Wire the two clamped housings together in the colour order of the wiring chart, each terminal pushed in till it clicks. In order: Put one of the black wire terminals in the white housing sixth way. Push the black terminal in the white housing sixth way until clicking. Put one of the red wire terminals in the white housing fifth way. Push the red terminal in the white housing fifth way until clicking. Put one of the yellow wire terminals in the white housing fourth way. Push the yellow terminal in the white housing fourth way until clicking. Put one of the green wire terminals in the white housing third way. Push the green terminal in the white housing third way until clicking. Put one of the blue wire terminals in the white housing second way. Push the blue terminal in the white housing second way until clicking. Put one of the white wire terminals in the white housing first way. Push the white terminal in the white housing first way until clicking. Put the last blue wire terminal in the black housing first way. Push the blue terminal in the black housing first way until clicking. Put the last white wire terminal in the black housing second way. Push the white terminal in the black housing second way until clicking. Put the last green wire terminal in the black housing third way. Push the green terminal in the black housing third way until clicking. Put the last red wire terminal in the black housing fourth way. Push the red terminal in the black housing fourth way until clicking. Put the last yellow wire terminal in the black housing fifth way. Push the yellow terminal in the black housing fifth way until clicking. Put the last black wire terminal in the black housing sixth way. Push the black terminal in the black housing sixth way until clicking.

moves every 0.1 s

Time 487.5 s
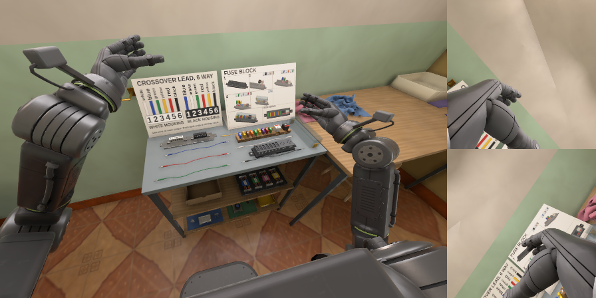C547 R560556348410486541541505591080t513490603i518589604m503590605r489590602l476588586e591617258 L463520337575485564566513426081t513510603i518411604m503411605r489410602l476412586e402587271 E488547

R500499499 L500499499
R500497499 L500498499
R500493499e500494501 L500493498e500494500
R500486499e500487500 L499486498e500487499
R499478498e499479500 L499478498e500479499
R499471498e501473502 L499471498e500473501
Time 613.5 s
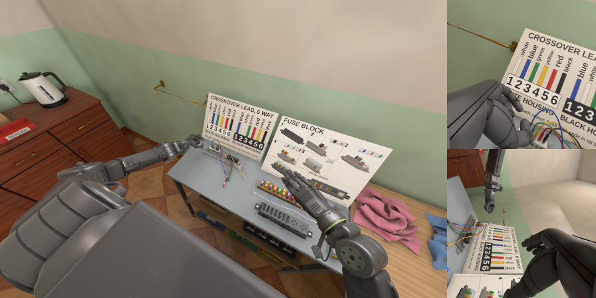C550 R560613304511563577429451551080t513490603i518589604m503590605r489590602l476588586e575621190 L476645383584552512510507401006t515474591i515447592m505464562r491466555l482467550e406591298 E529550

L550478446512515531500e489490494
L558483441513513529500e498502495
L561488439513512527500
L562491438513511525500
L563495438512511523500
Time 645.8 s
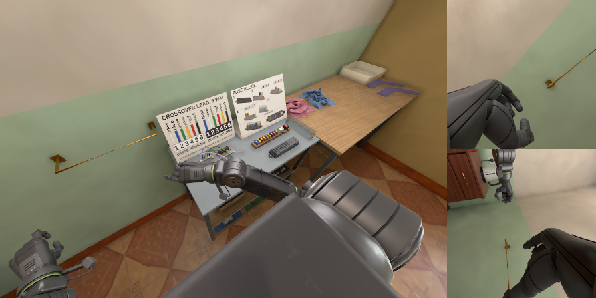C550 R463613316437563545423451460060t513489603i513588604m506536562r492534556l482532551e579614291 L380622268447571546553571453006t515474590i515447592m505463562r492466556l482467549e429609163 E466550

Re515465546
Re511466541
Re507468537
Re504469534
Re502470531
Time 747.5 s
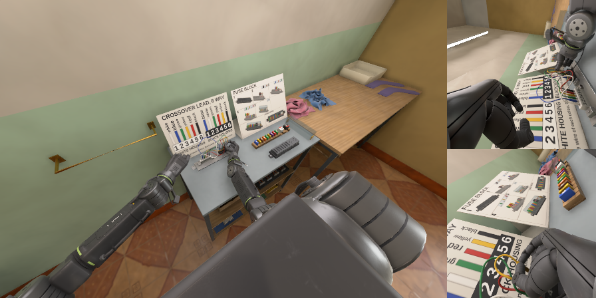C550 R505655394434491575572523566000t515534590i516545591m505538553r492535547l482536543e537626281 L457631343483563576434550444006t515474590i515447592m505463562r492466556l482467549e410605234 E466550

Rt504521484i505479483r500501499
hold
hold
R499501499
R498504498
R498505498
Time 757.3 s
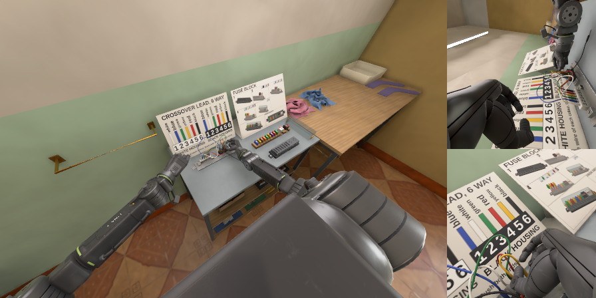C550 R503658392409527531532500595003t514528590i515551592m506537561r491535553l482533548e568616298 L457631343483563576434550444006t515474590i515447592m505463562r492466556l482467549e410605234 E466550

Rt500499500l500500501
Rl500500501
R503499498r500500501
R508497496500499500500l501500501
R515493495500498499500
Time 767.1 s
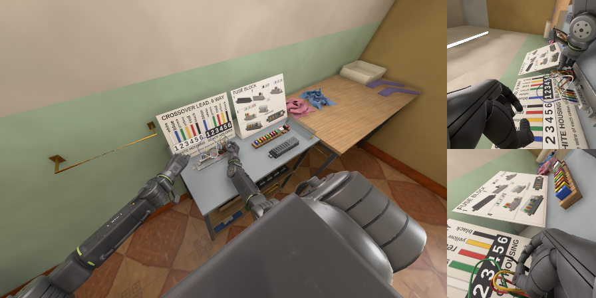C550 R506658395435491575572523565000t514533590i516545592m506538553r492535547l482536542e539625285 L457631343483563576434550444006t515474590i515447592m505463562r492466556l482467549e410605234 E466550

hold
hold
hold
R500501498500499499500t503519487i504481485r499501499
R500501498500497497500t503517489i504483487
R501501498500492494500t502515491i503484489
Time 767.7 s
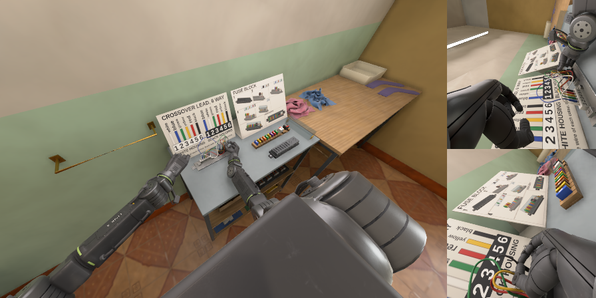C550 R506658395434491575572522566000t514533590i516545592m506538553r491536547l482536542e539625285 L457631343483563576434550444006t515474590i515447592m505463562r492466556l482467549e410605234 E466550

R501501499499487490500t502513492i503485490
R502501499499482486500i503486491
R501500498499478482500t502512493i503487491
R502500498499475480500i503488492
R502500497499473478500t501511493
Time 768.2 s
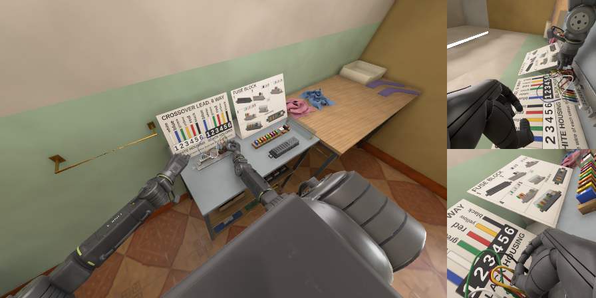C550 R506658395418505557558510581000t515533591i516545592m506538553r491536547l482536542e552623289 L457631343483563576434550444006t515474590i515447592m505463562r492466556l482467549e410605234 E466550

R503500497499473478500i503488492
R503500497499475480500
R503502497499482485500t501511494
R503503497i503489493
R502504498
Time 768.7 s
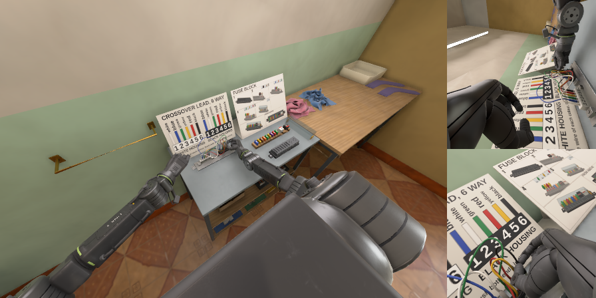C550 R505659394409526532533500594000t516532591i516545593m506538553r491536547l482536542e568614300 L457631343483563576434550444006t515474590i515447592m505463562r492466556l482467549e410605234 E466550

hold
R500504498
hold
R501502498
hold
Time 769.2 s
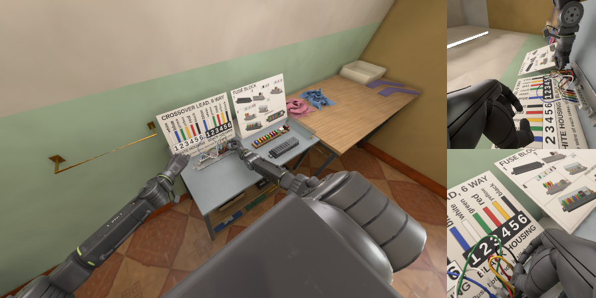C550 R506660394409527531532500595000t516532591i516545593m506538553r491536547l482536542e568614301 L457631343483563576434550444006t515474590i515447592m505463562r492466556l482467549e410605234 E466550

hold
hold
R500500498t499510494i502490493
Rt499508496i502492495
R500499498t499506497i501494496
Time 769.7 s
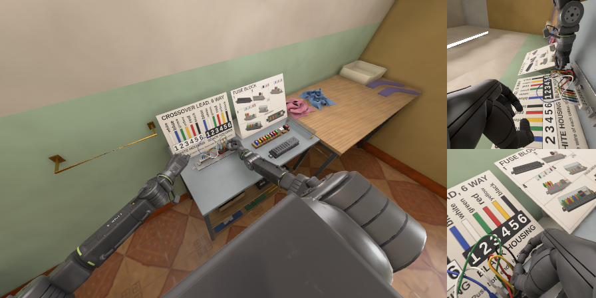C550 R506660393409528531532500595000t516532591i518545592m506538553r491536547l482536542e568614301 L457631343483563576434550444006t515474590i515447592m505463562r492466556l482467549e410605234 E466550

Rt499505497i500495497r500500501l500499501
Rt499504498i499496498m500500502
Ri500496498m500499503r500499502l501499502
Rt499503498i500497498m500499504r500499503l501499503
R500499498r500499503
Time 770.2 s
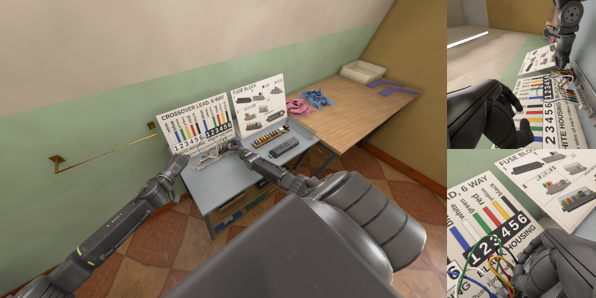C550 R506660393409528531532500595000t515531591i516545592m506537556r491535550l482534545e569614301 L457631343483563576434550444006t515474590i515447592m505463562r492466556l482467549e410605234 E466550

R500498498m500500503r500499503l500499503
R500497499
R499494499i501497499m500500502r500500502
R499492499t500503499m500500502
R498490499r500500501l501500501
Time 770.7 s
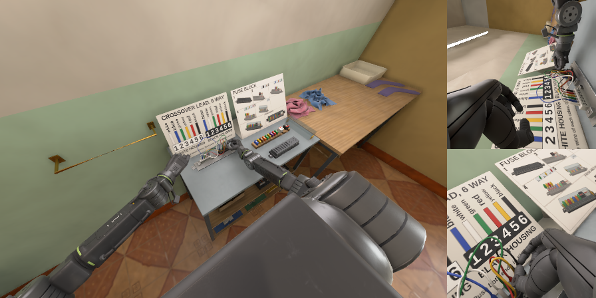C550 R505659393409528531532500595000t514531591i516545593m506537559r491535553l482533547e569614300 L457631343483563576434550444006t515474590i515447592m505463562r492466556l482467549e410605234 E466550

R497489499
hold
R498495499r500500501
Ri500499499m500500501
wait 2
Rt500504498i500496498
Rt501508496i501492496m500500498r500500499l500500499
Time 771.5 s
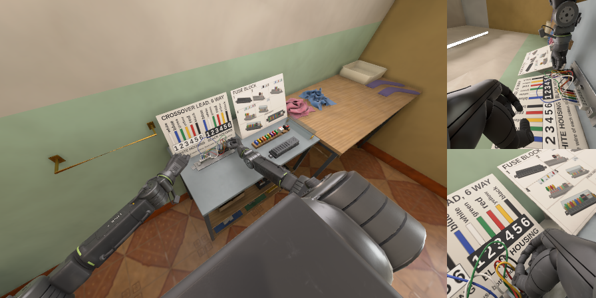C550 R505657393409528531532500595000t514533591i516544592m506537560r491534554l482533548e570614299 L457631343483563576434550444006t515474590i515447592m505463562r492466556l482467549e410605234 E466550

Rt502512493i502489492m500500497r500500498l500500498
R500499499t502513492i502488491
R500501499i502488491m500500497r500500498l501500498
R500502499r500500498l501501498
R500505498m500500497r500500498
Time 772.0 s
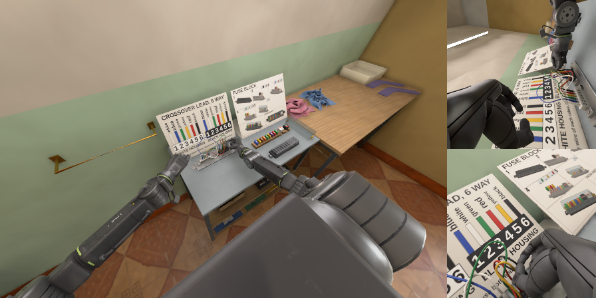C550 R505657394409527531532500595000t514533591i516543592m506537556r492534551l483533546e569614300 L457631343483563576434550444006t515474590i515447592m505463562r492466556l482467549e410605234 E466550

R501507498r500500498l500500498
R501509498m500500498r500501498l500500498
R502511498m500501498r500501498
R501511498r500501498l500501499
R501511498
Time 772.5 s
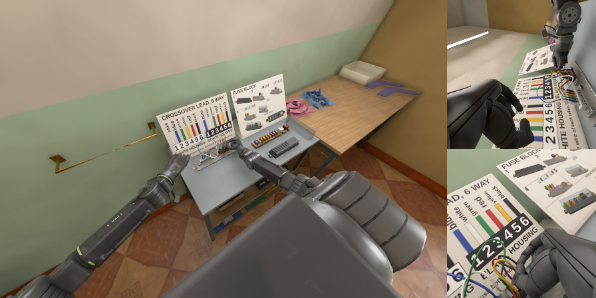C550 R505659394409527531532499595000t515533590i516543591m506538553r492535548l482534543e569614301 L457631344483563576434550444006t515474590i515447592m505463562r492466556l482467549e410605235 E466550

Rr500501499
Rl500501500
hold
hold
R500507499t502515491i503487491
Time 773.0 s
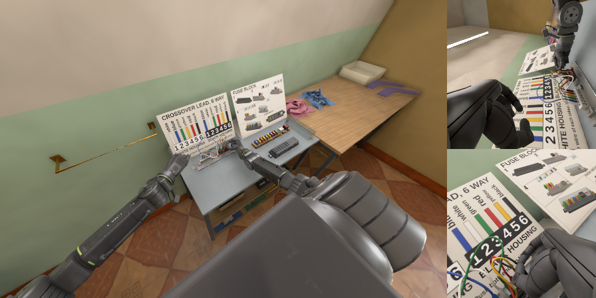C550 R505659394409527531532499595000t515533590i516543591m506538553r492536547l482535543e568614302 L457631344483563576434550444006t515474590i515447592m505463562r492466556l482467549e410605235 E466550

Rt503517489i504485489
R500507498
R501507497
hold
R502508498
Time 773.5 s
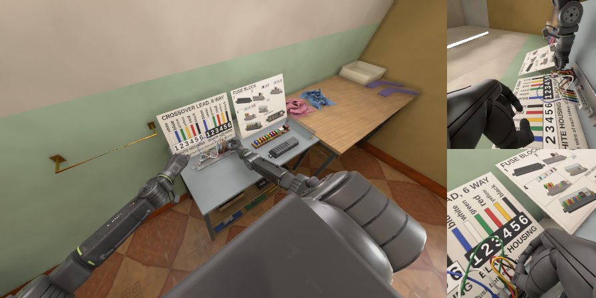C550 R505659394409527531532499595000t515533590i516542591m506538553r492536547l482535543e568614302 L457631344483563576434550444006t515474590i515447592m505463562r492466556l482467549e410605235 E466550

R502508499
R501508500
hold
R500508499
R500508498
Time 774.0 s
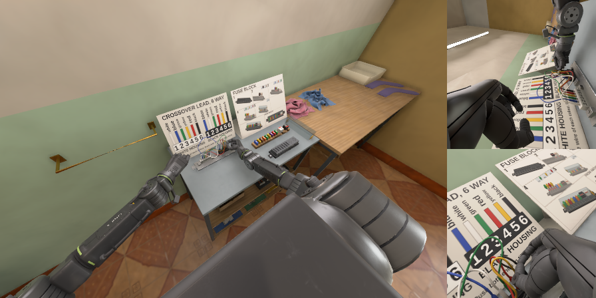C550 R505659395409527531532499595000t515533590i516542591m506538553r492536547l482535543e568613303 L457631344483563576434550444006t515474590i515447592m505463562r492466556l482467549e410605235 E466550

hold
hold
R500504498
R500500499t502516490i503486490
R500498499t502515491i503487491
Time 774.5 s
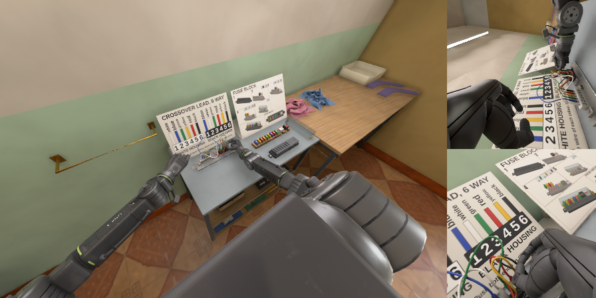C550 R505659394409527531532500595000t515533590i516542591m506538553r492536547l482535543e568614302 L457631344483563576434550444006t515474590i515447592m505463562r492466556l482467549e410605235 E466550

R500496499
R500495498t502514491i503488491
R500495498
R500495498t502510494i502491494
Rt501509495i501493495
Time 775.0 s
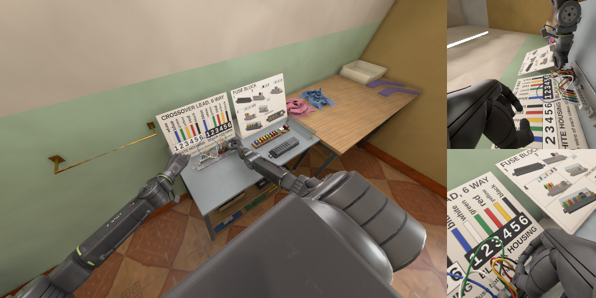C550 R505658393409528531532500595000t514533591i516543592m506538553r492536547l482535543e569614299 L457631343483563576434550444006t515474590i515447592m505463562r492466556l482467549e410605234 E466550

Rt502510494i502491494
Rt502511493i502490493
Rt501513492i501489492
Rt502514491i502488491
hold
Rt502512492i502490492
Rt501505496i501497496m500499504r500499503l500500501
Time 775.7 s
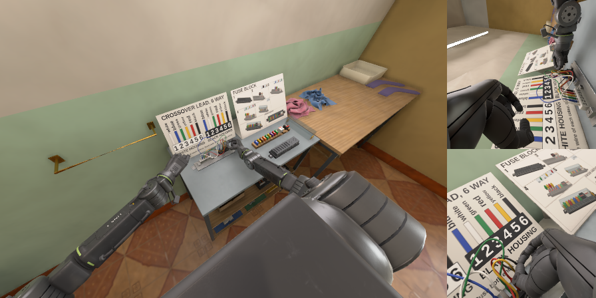C550 R505658393409528531532500595000t514534591i516543592m506538553r492536547l482535543e569614299 L457631343483563576434550444006t515474590i515447592m505463562r492466556l482467549e410605233 E466550

Rt500496499i499506499m500498507r500498507l500499504
Rt500493500i498509500m500500506r500499505l501498504
Rt501492500i498510501m499500505l500499503
Ri499506501m499500504r500500502
Rt500498500i500502500m500500502l500500501
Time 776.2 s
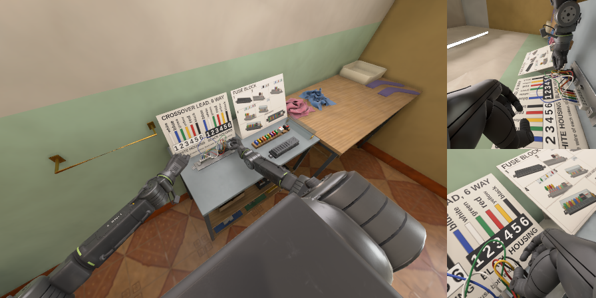C550 R505658393409527531532500595005t515526590i515553592m505536561r492535553l482534547e570614300 L457631343483563576434550444006t515474590i515447592m505463562r492466556l482467549e410605234 E466550

Rm500500501l500500502
R502499498500499500500r500500501
R507497497500498500500
R513494495500495499500r500499501
R519490494500492498500l501499501
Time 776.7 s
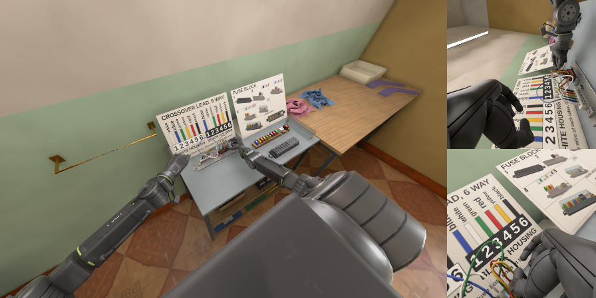C550 R507657393408528529530500595006t514526590i515553592m505536562r492534555l482534549e572612300 L457631343483563576434550444006t515474590i515447592m505463562r492466556l482467549e410605234 E466550

R525483494500488494500
R530476493499485489500
R533469491501485483500
R532464487506488478500
R527462483512491474500
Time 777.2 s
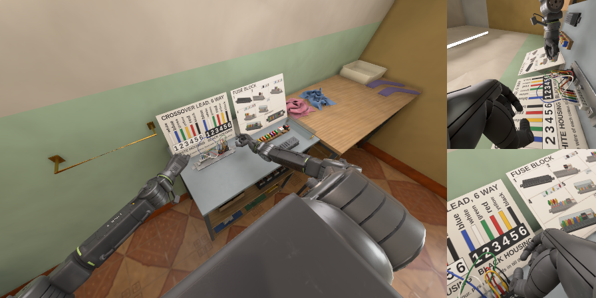C550 R518649390410542514513495599006t514526590i515553592m505536562r492533556l482533550e589596306 L457631343483563576434550444006t515474590i515447592m505463562r492466556l482467549e410605234 E466550

R521462481516495472500
R516464481519498472500
R515466482521500473500
R516468483523502473500
R517470483523503474500
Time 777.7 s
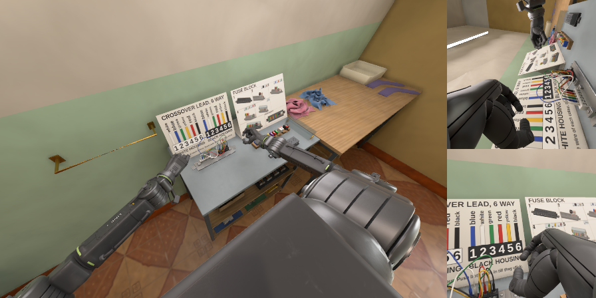C550 R526636384431568525503468595006t514526590i515553592m505536562r492533556l482533550e598596292 L457631343483563576434550444006t515474590i515447592m505463562r492466556l482467549e410605234 E466550

R517473482523504474500
R516476481523504474500
R516481481524504474500
R517488480524504474500
R518500479522504475500
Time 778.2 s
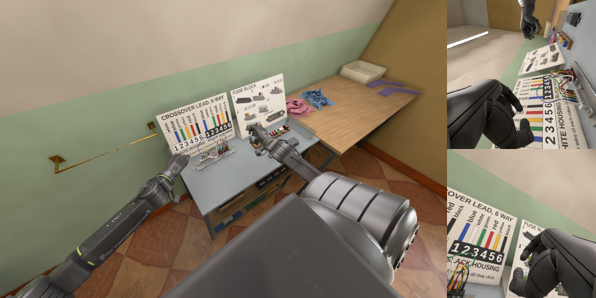C550 R533628378458575551490441580006t514526590i515553592m505536562r492533556l482533550e596605275 L457631343483563576434550444006t515474590i515447592m505463562r492466556l482467549e410605234 E466550

R518513479521504476500
R516518482516503481500
R510514487510502488500
R505507493
hold
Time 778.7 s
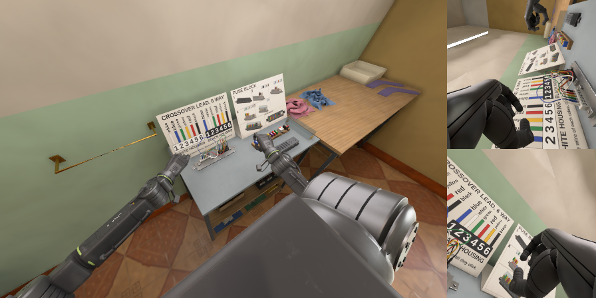C550 R539632373477571567478429567006t514526590i515553592m505536562r492533556l482533550e589613262 L457631343483563576434550444006t515474590i515447592m505463562r492466556l482467549e410605234 E466550

hold
hold
hold
hold
hold
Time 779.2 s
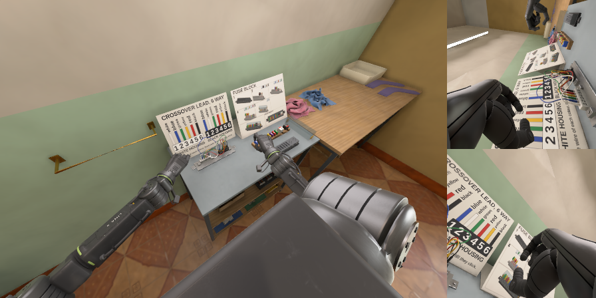C550 R539632372478571567478429567006t514526590i515553592m505536562r492533556l482533550e588613261 L457631343483563576434550444006t515474590i515447592m505463562r492466556l482467549e410605234 E466550

hold
hold
hold
hold
hold
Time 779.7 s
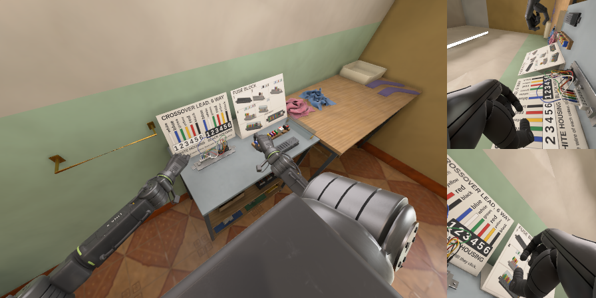C550 R539632372478571567478429567006t514526590i515553592m505536562r492533556l482533550e588613261 L457631343483563576434550444006t515474590i515447592m505463562r492466556l482467549e410605234 E466550

done
